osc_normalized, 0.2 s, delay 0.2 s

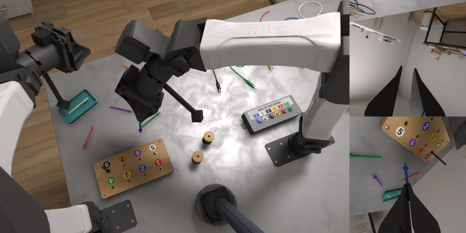R 252 100 117, -3 62 -78, -79 46 40, 4. L 462 181 159, 60 -72 -36, 75 66 -8, 20. Camera 29 104 667, 34 -14 -93, -36 -93 1

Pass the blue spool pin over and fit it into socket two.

[-0.184, 0.069, -0.027, -0.061, -0.162, 0.145, 1.00, 0.000, 0.000, 0.000, 0.000, 0.000, 0.000, 0.48]
